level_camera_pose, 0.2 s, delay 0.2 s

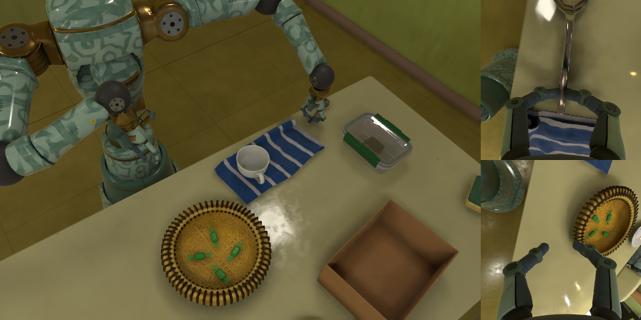R -178 731 534, 29 94 -16, 82 -33 -46, 26, tips 0 -19 96, 0 18 96. L 245 898 815, 0 100 0, 81 0 -58, 3, tips 0 8 84, 0 -5 84. Camera 902, 3 81 59, 100 -4 0
R455683383529594484582467454026t500500500i500500500 L561724454500600500581500442003t500500500i500500500

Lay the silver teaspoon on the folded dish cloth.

L561717454500600500581500442000t500496498i500504498
